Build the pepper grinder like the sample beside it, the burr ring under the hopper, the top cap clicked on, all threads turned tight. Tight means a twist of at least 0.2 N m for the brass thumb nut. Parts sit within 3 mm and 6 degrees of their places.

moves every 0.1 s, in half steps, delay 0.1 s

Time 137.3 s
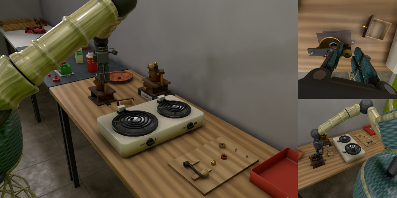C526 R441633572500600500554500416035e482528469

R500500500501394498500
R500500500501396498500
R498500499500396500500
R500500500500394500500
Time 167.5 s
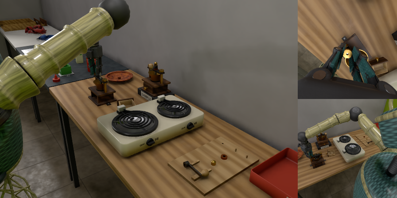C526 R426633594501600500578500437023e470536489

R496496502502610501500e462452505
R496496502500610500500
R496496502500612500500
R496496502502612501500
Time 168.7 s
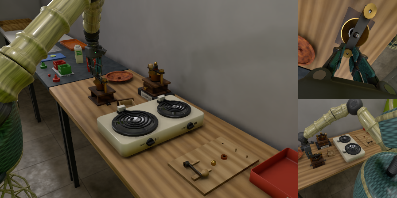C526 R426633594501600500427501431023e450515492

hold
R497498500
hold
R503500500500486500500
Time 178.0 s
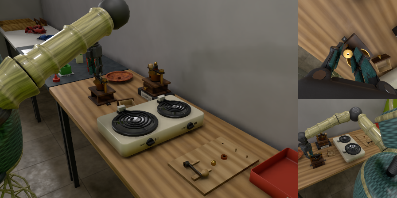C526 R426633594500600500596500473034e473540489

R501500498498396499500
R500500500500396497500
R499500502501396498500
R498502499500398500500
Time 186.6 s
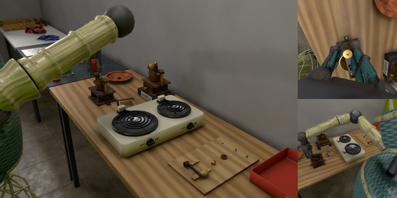C526 R426633594500600500595500530034e477548489

R498500499498396499500
R500500500498396499500
R500500500500396500500
R500502500500394500500
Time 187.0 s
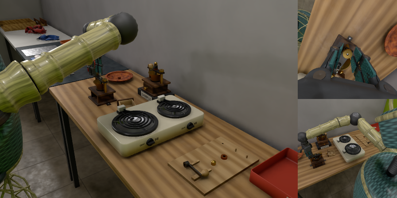C526 R426633594501600500547500588034e480554489

R500500500498394499500
R500500500500396497500
R497500500501396498500
R498500499500396500500
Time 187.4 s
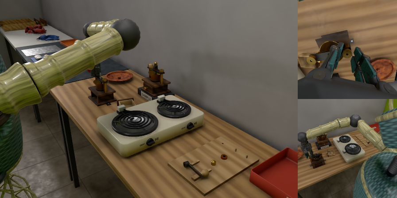C526 R426633594501600501461500592034e481559489

R500500500498396499500
R500500500498396499500
R498500499500422500500
R500500500500464500500
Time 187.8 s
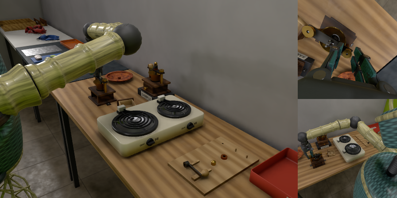C526 R426633594500600500411500545034e482563489

R500500500
hold
hold
hold
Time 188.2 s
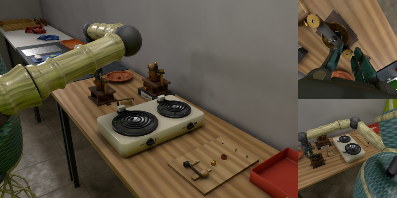C526 R426633594500600500409500542034e482563489

R500500500500500500466
hold
hold
hold
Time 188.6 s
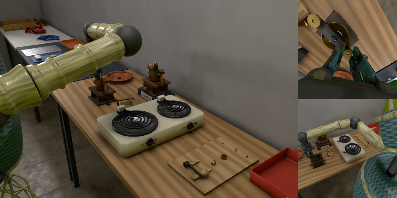C526 R426633594500600500409500542023e482563489

R497500500500510500500
R497500500500546500500
R497500500502582501500
R497500500502598501500
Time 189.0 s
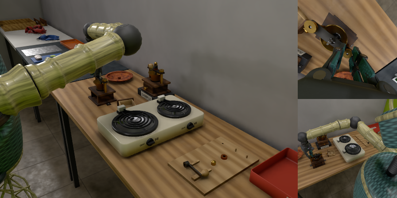C526 R426633594501600500427500568023e482561489

R497500500502602501500
R497500500502604501500
R497500500502606501500
R497500500502608501500
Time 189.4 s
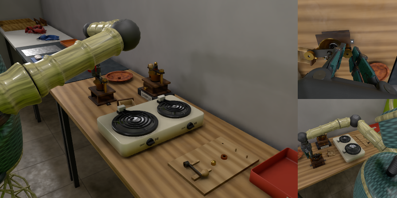C526 R426633594501600500495500600022e480556489

R497498500502608501500
R497498500502608501500
R497498500502606501500
R497498500502606501500
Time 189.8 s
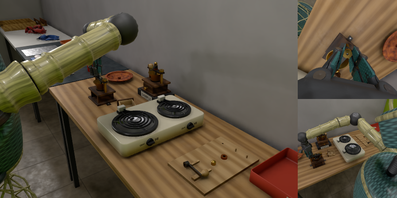C526 R426633594501600500568499573022e478551489

R497498500502608501500
R497498500502608501500
R497498500502608501500
R497498500502606501500
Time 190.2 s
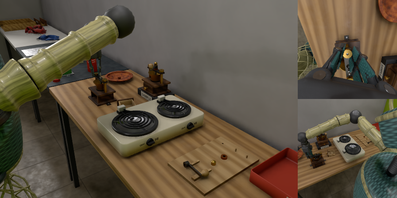C526 R426633594501600500600499492022e475544489

R496498502502604501500
R496498502502592501500
R496498502502576501500
R496496502502560501500
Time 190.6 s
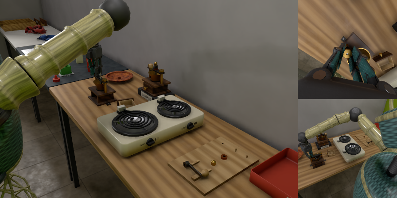C526 R426634594501600500575499434022e471538490

R496496502502548501500
R496496502502538501500
R496496502502530501500
R496496502502526501500
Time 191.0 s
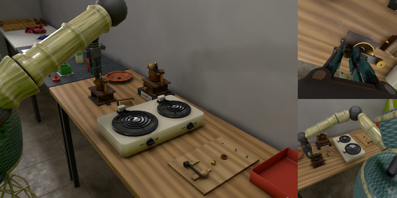C526 R426634594501600500557499418022e469535490

R496496502502526501500
R496496502502526501500
R496496502502526501500
R496496502502526501500
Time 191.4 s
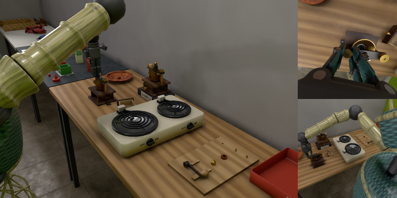C526 R426634594501600499540499408022e467533490

R496496502502526501500
R496496502502526501500
R496496502502526501500
R496496502502526501500
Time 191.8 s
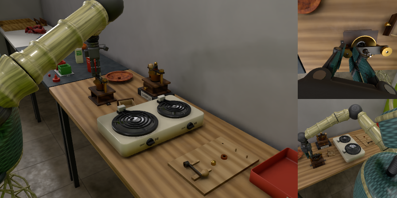C526 R426634594501600499520499402022e466531490

R496496502502526501500
R496496502502528501500
R496496502502526501500
R496496502502520501500
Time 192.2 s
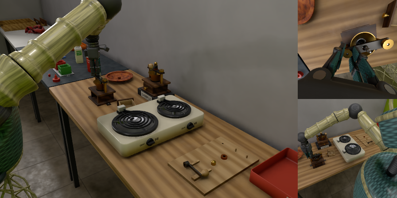C526 R426634594501600499500499400022e464529491

R496496502502514501500
R500500500500498500500
hold
hold
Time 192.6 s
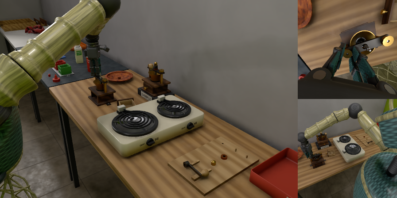C526 R426634594501600499499499400022e464529491

hold
R497500500500498500500
R497500500500498500517
hold
hold
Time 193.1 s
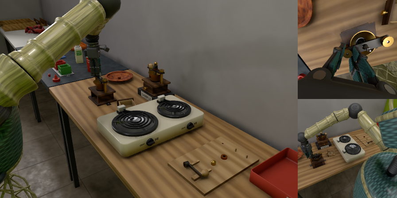C526 R426634594501600499499499400036e464529491

hold
hold
hold
R505474497500498500500
R513448487500496500500
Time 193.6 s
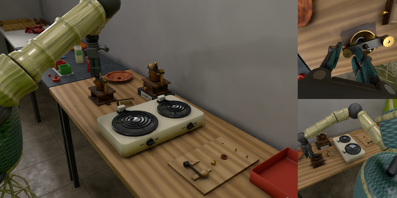C526 R426632594501600499500499400039e464528490

R534436466500486500500
R556440445500476500500
R577452429500470500500
R586470418500466500500
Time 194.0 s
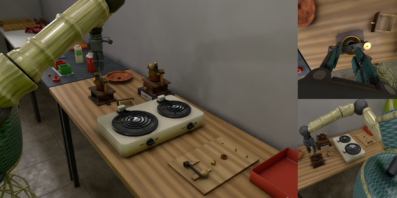C526 R437620583501600500516500401039e473522476

R590482413498462499500
R590488413498462499500
R590496413497462500500
R591500412497462500500
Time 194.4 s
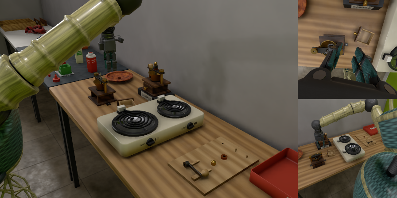C526 R456617565501600500543500410039e488522455

R591504412498462499500
R591506412498462499500
R590508413498462499500
R590510413498462499500
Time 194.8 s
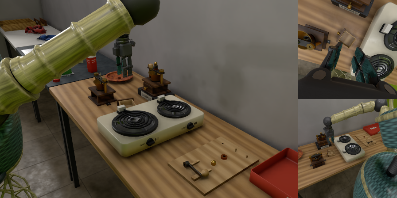C526 R478618543501600500569499428039e499526433

R590512413497464500500
R588514412497464500500
R587516414498462499500e530540400
R587518414498462499500
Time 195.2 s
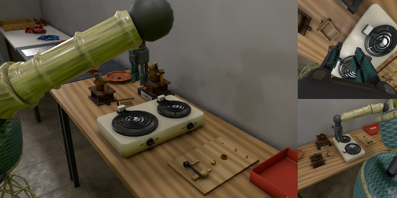C526 R495621527501600500585499447039e506534411

R590520413500462500500
R588520415500464500500
R587522414498464499500
R587522414498462499500
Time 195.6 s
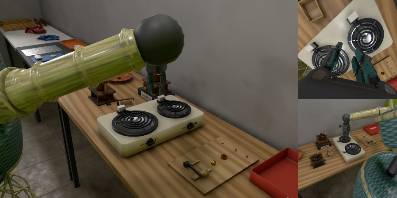C526 R514625508501600501596500472039e509542390

R587524416498462499500
R587526416498464499500
R586528415498464499500e497540428
R586528415498464499500e496544432
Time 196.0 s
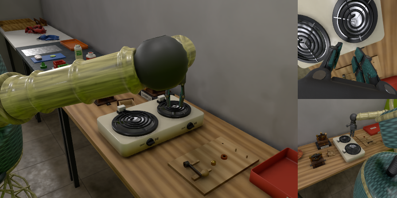C526 R533631490500600501600500500039e509551374

R586532415498464499500
R586534415498464499500
R584536417498464499500
R582540420498464499500
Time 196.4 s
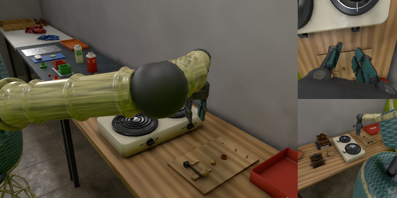C526 R552639471500600500596500527039e508559361

R581546421498464499500
R579550423498466499500
R569552432500470500500
R556554445501476498500
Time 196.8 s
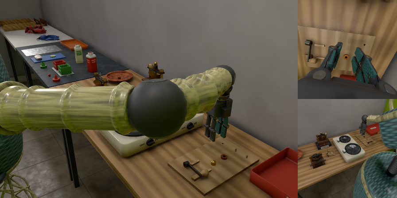C526 R569649455499600500587501550039e507565355

R536548465500484497500
R518538481498490499500
R505520494
hold
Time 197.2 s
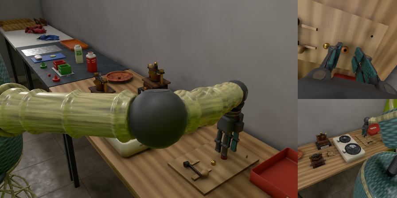C526 R575658449499600500582501557039e507568355

R497498500
hold
hold
hold
R499498502
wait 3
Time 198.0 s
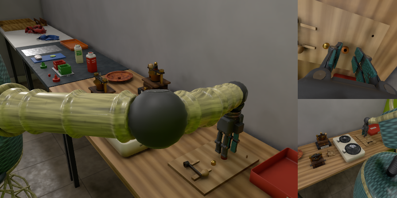C526 R575658449499600500582500557039e507568355

hold
hold
hold
R497498503
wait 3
R494512495
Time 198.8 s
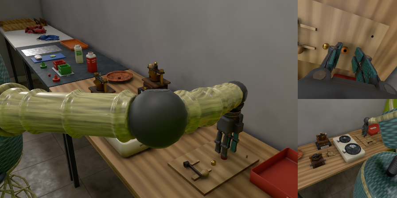C526 R575658450499600500582500557039e508568355

R491526492
R492528494
R497520497
R499508502500502497500
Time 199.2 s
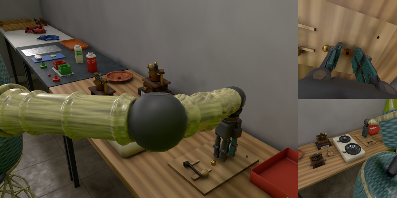C526 R573663448499600500582500557039e507570354

R499500502
R499498502500500500500
hold
hold
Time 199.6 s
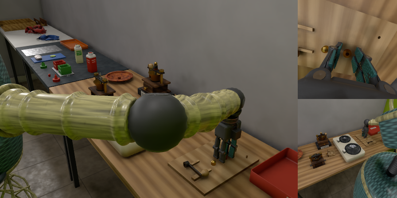C526 R573664448500600500582500557039e507570354

hold
hold
R497498500500500500461
hold
R500498500
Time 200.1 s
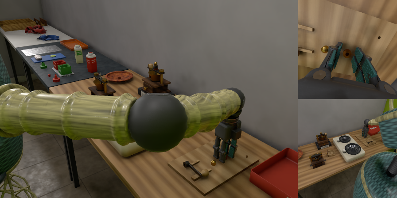C526 R573664448500600500582500557025e507570354

hold
hold
hold
R496472502
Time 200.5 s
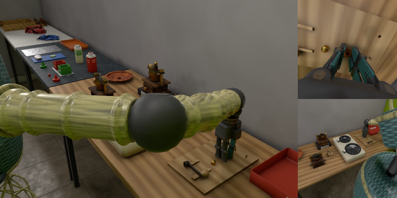C526 R573664448500600500582500557020e507570354

R492444506e495490491
R477422522e495482493
R457418540e497474503
R440422560e500470513
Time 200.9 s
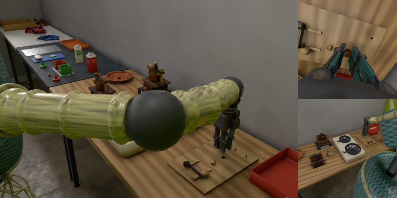C526 R567647454500600500582499557020e506566353

R426434574
R418446580
R414454582
R412460585
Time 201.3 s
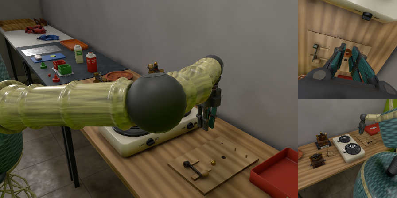C526 R550636471501600500582500557020e507559359

R410464587
R410468587
R410470587e510476560
R410474587
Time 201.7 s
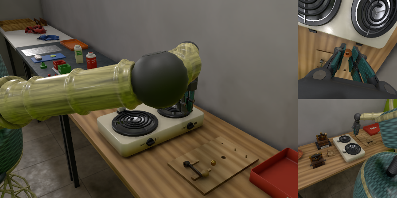C526 R530629489501600500582500557020e509552371

R410478587
R412478588
R409478588502500501500
R410480587
